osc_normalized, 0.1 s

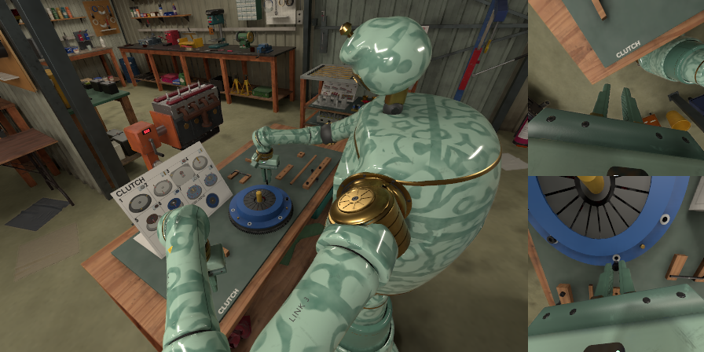R 462 -221 90, 0 0 -100, 99 16 0, 11. L 347 349 208, 0 0 -100, -79 -62 0, 21. Base. Camera 60 553 750, 38 -71 -59, -90 -43 -7

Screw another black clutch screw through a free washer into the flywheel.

[0.005, 0.003, -0.020, -0.013, 0.004, 0.000, 1.00, 0.000, 0.000, 0.000, 0.000, 0.000, 0.000, 0.62, 0.000, 0.000, 0.000]
